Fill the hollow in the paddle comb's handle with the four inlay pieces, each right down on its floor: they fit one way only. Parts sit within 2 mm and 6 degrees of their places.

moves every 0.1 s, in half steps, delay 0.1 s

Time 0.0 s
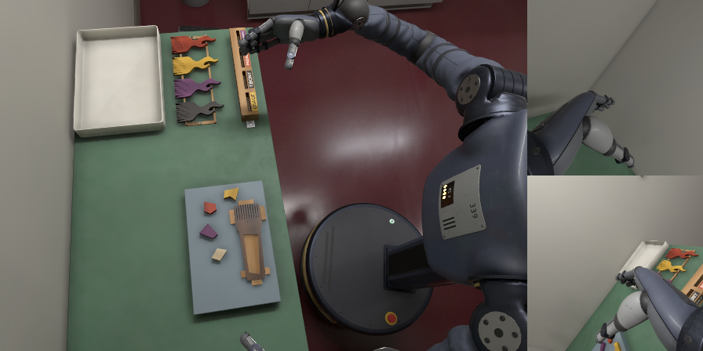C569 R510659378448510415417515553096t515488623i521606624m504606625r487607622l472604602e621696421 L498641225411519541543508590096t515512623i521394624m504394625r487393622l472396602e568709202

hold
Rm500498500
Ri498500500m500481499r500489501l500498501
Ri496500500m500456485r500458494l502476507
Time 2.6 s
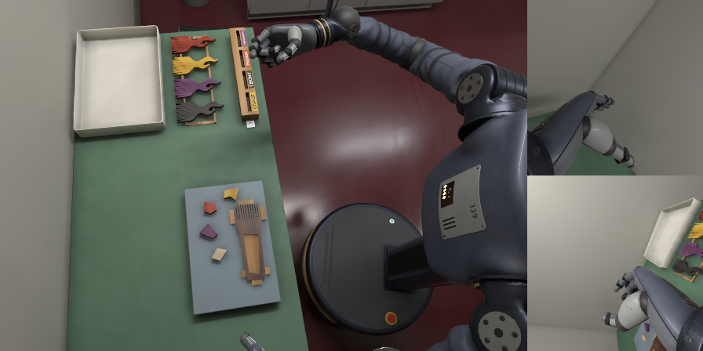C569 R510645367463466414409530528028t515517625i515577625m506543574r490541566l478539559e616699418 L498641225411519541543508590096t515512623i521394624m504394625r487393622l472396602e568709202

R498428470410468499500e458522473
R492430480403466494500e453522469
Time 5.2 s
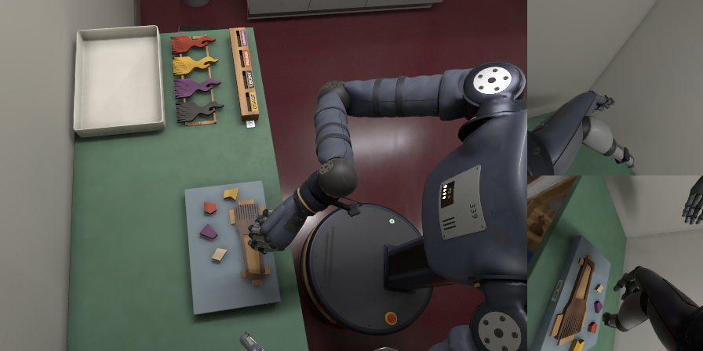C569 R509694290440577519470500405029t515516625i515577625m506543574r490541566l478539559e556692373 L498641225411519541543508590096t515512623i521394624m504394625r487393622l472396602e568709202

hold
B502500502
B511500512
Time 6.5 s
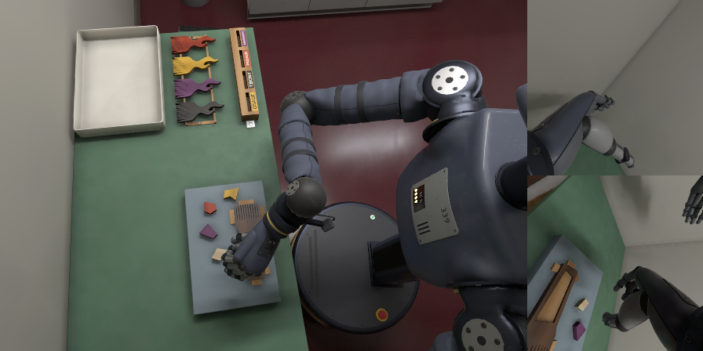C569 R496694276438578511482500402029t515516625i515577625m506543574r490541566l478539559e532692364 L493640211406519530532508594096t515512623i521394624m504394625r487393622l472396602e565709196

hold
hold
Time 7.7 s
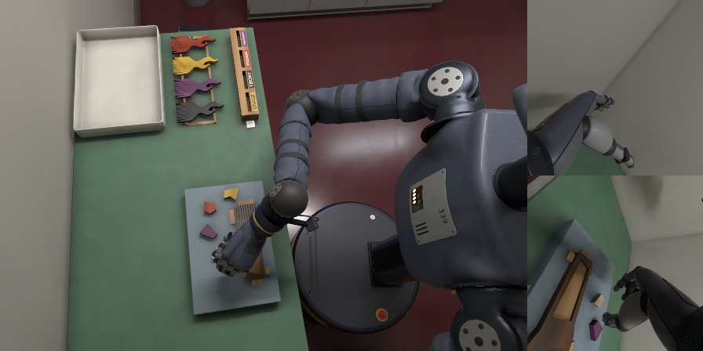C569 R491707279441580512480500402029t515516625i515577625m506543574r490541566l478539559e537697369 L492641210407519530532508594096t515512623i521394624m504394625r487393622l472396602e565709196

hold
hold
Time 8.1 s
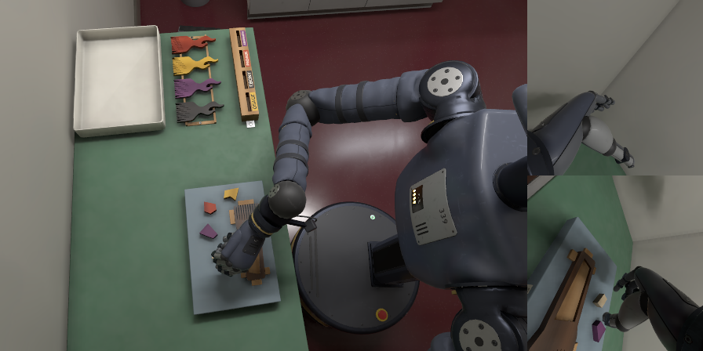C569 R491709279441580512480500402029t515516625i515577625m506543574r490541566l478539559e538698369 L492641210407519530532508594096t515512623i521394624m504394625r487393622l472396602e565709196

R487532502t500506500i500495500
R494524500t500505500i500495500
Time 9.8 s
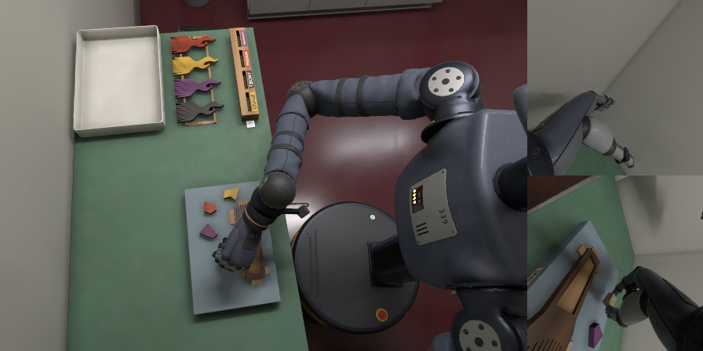C569 R491709279440580498504500400010t515529624i515564625m507544568r490540560l479540555e537694376 L492641210407519530532508594096t515512623i521394624m504394625r487393622l472396602e565709196

R521496505500432500500m500500497r500501498l500501498
R521498505499432497500
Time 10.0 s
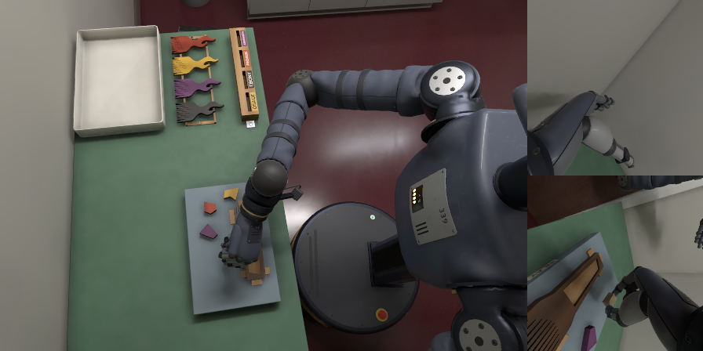C569 R494708279442580484528501404010t515529624i515564625m507544566r490541558l479540553e536691381 L492641210407519530532508594096t515512623i521394624m504394625r487393622l472396602e565709196

R520500505499434497500m500501498r499501498l500501498
R520500503498434499500
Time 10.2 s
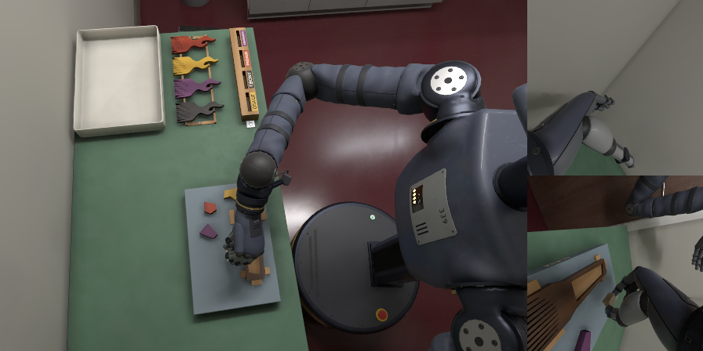C569 R496707279448580470550501414010t515529624i515564625m507544564r490541557l478541552e536688383 L492641210407519530532508594096t515512623i521394624m504394625r487393622l472396602e565709196

R519500500500432500500
R519500500501432498500
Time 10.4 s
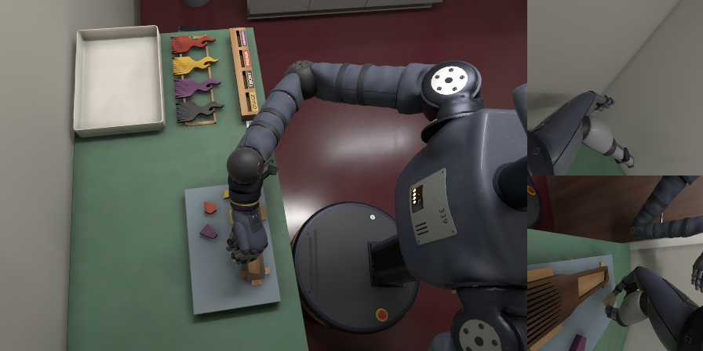C569 R499707279456580458569500428010t515529624i515564625m507545563r490542556l478542551e535687382 L492641210407519530532508594096t515512623i521394624m504394625r487393622l472396602e565709196

R519502500501434498500
R519502500500434500500
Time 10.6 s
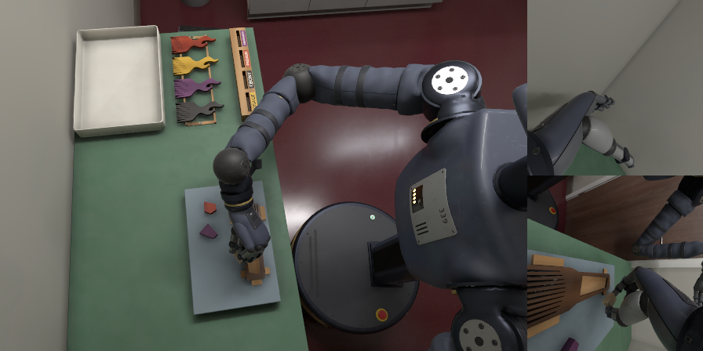C569 R501707279468580449585500448010t515529624i515564625m507545563r490542556l478542551e533686379 L492641210407519530532508594096t515512623i521394624m504394625r487393622l472396602e565709196

R517502500502434501500
R517504500503436499500
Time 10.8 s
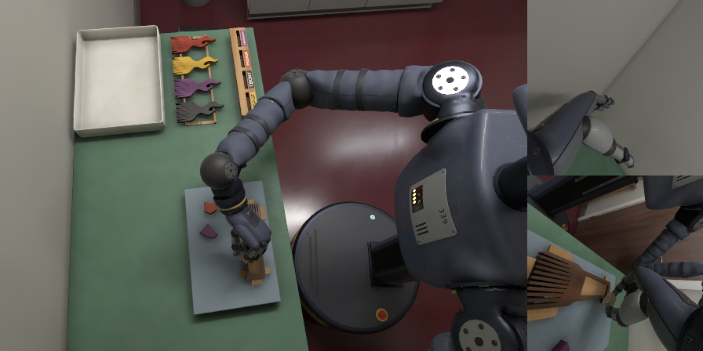C569 R504707279482579442595500470010t515529624i515564625m507545563r490542556l478542551e530685374 L492641210407519530532508594096t515512623i521394624m504394625r487393622l472396602e565709196

R515508499503446499500
R511510498500458500500e484478461
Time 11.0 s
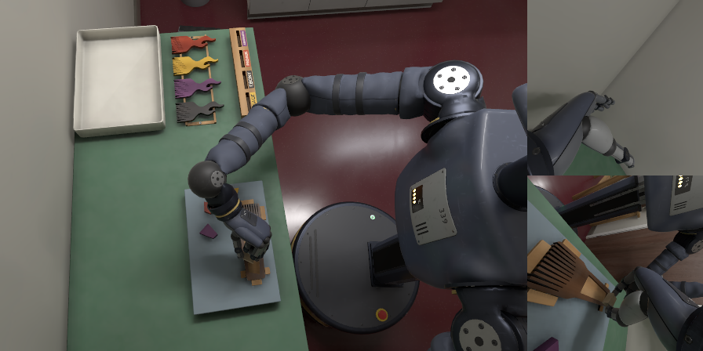C569 R506708278496580440600500493010t515529624i515564625m507545563r490542556l478542551e528683367 L492641210406519530532508594096t515512623i521394624m504394625r487393622l472396602e565709196

R506506500500478500500
hold
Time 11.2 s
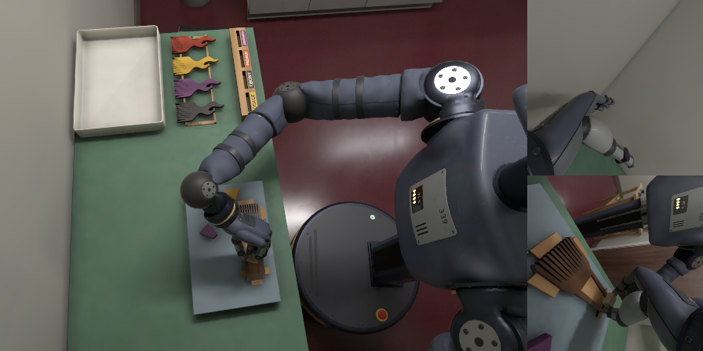C569 R508709278506580440600500509010t515529624i515564625m507545563r490542556l478542551e526681363 L492641210406519530532508594096t515512623i521394624m504394625r487393622l472396602e565709196

R500500500502500501500
R500500500
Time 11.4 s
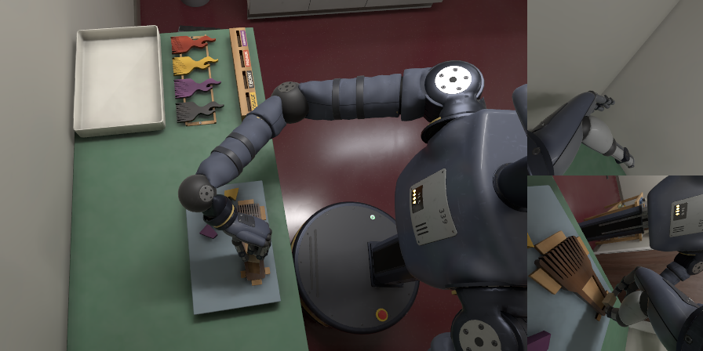C569 R508709278508580440599500512010t515529624i515564625m507545563r490542556l478542551e526680362 L492641210406519530532508594096t515512623i521394624m504394625r487393622l472396602e565709196

R501502498
R500508494500500506500
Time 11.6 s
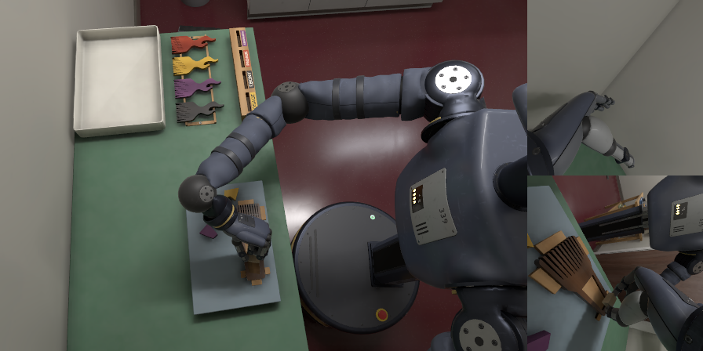C569 R508709278508580440599500512010t515529624i515564625m507545563r490542556l478542551e526680362 L492641210407519530532508594096t515512623i521394624m504394625r487393622l472396602e565709196

R503514486498500512500
R503518486499500510500
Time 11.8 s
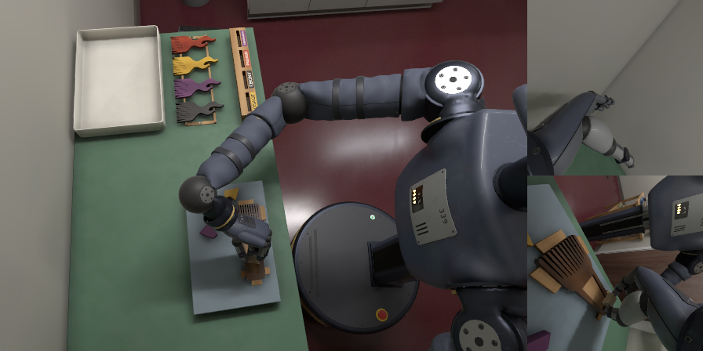C569 R508710278506580440599502512010t515529624i515564625m507545563r490542556l478542551e526680362 L492641210407519530532508594096t515512623i521394624m504394625r487393622l472396602e565709196

R503518491
R502512494
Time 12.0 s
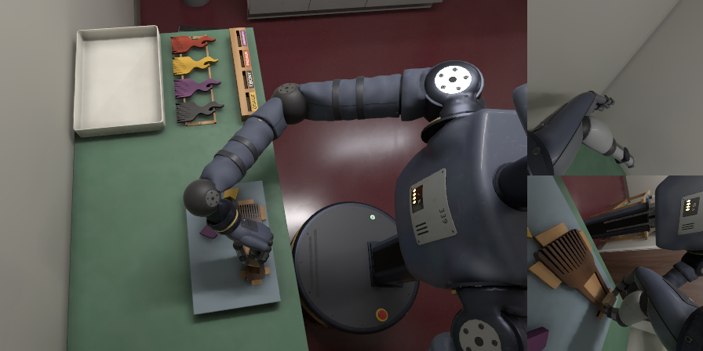C569 R508712276503580440599506512010t515529624i515564625m507545563r490542556l478542551e526681361 L492641210407519530532508594096t515512623i521394624m504394625r487393622l472396602e565709196

R501508496
R500504494501500496500
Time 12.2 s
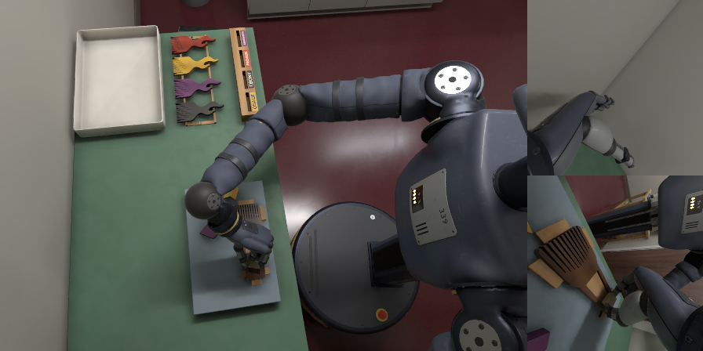C569 R508713275503580440599506512010t515529624i515564625m507545563r490542556l478542551e526681361 L492641210407519530532508594096t515512623i521394624m504394625r487393622l472396602e565709196

R501502492501500492500
R501500490501500492500
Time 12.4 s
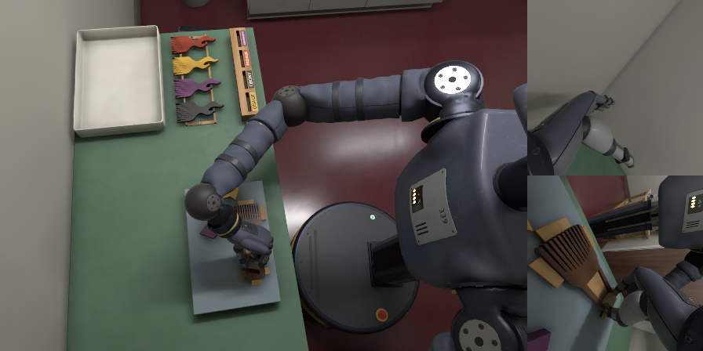C569 R508714275504580440599505512010t515529624i515564625m507545563r490542556l478542551e526682360 L492641210407519530532508594096t515512623i521394624m504394625r487393622l472396602e565709196

R501502492500500494500
R500502494501500496500
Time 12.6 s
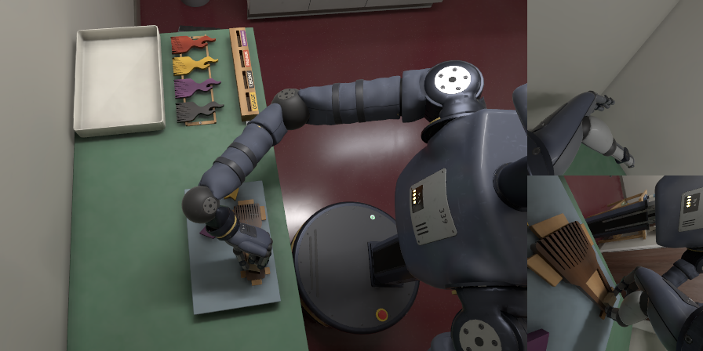C569 R509714274506580440599502512010t515529624i515564625m507545563r490542556l478542551e526682358 L492641210407519530532508594096t515512623i521394624m504394625r487393622l472396602e565709196

R499502496
R499502496
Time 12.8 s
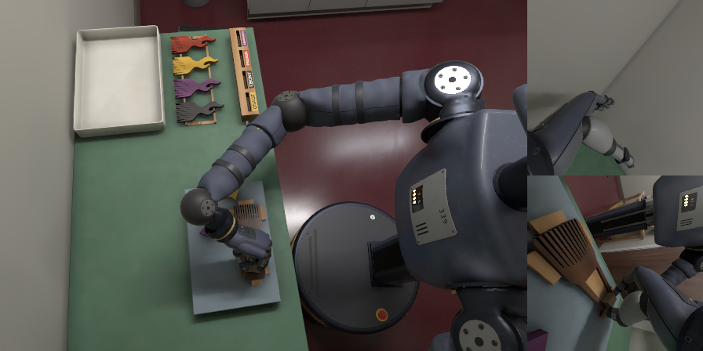C569 R509714273508580441599500512010t515529624i515564625m507545563r490542556l478542551e526682357 L492641210407519530532508594096t515512623i521394624m504394625r487393622l472396602e565709196

hold
R500502500
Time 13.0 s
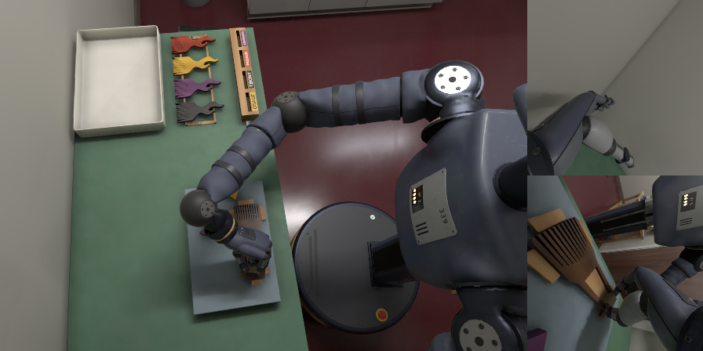C569 R509714273508580441599500513010t515529624i515564625m507545563r490542556l478542551e526682357 L492641210407519530532508594096t515512623i521394624m504394625r487393622l472396602e565709196

hold
Rt501514496i502487496r500501500
Rt500505499i501495499
Rt500499500i500501500r500499500
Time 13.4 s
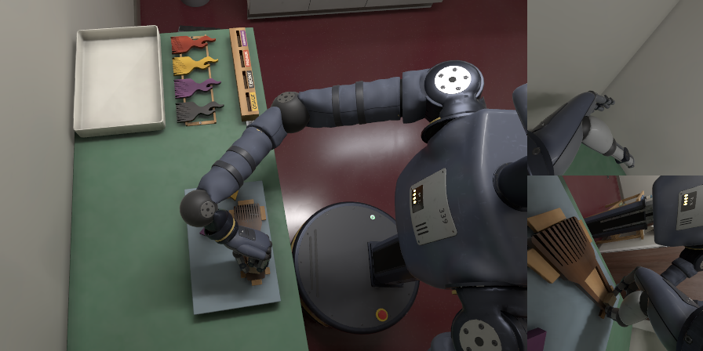C569 R509714273508580441599500512010t515529624i515564625m507545563r490542556l478542551e526682357 L492641210407519530532508594096t515512623i521394624m504394625r487393622l472396602e565709196

Rt500498500i500502500r500499500
Rt500497500i500503500
